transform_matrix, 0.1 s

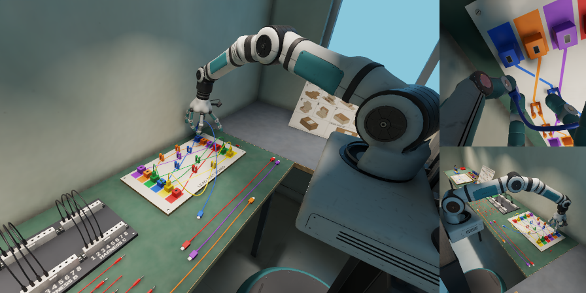R 734 -261 852, 9 11 -99, -14 99 10, 36, tips 0 -8 145, 110 -35 130, 27 43 147, -5 18 149, -74 -24 147. Base. Camera 162 532 1367, 41 -74 -54, -85 -52 7
matrix: -0.987 -0.137 0.086 0.734 -0.127 0.986 0.112 -0.261 -0.100 0.100 -0.990 0.852; gripper: 0.036; thumb: 0.000 -0.008 0.145; index: 0.110 -0.035 0.130; middle: 0.027 0.043 0.147; ring: -0.005 0.018 0.149; little: -0.074 -0.024 0.147
base: 0.000 0.000 0.000

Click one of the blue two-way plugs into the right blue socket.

matrix: -0.990 -0.111 0.086 0.731 -0.098 0.985 0.141 -0.274 -0.100 0.132 -0.986 0.835; gripper: 0.021; thumb: 0.000 0.003 0.139; index: 0.111 -0.036 0.129; middle: 0.027 0.044 0.148; ring: 0.000 -0.001 0.139; little: -0.075 -0.025 0.146
